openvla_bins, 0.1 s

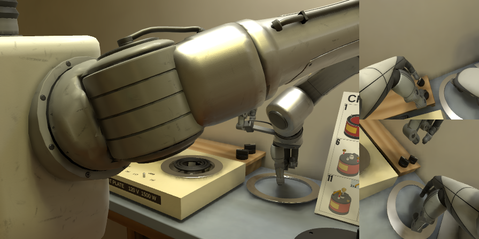R 261 153 937, 2 97 23, 33 -22 92, 31, tips 14 18 123, 16 84 125, 7 47 80, -11 43 71. L 192 20 1010, 16 96 24, -51 29 -81, 17, tips 16 -28 122, 17 -75 124, 7 -47 80, -11 -43 71. Base. Camera 412, -2 -97 -23

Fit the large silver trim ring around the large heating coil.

127 135 130 128 128 128 75 128 128 128 128 128 128 128 128 128 128 128 128 128 128 128 128 128 128 42 128 128 128 128 128 128 128 128 128 128 128 128 128 128 128
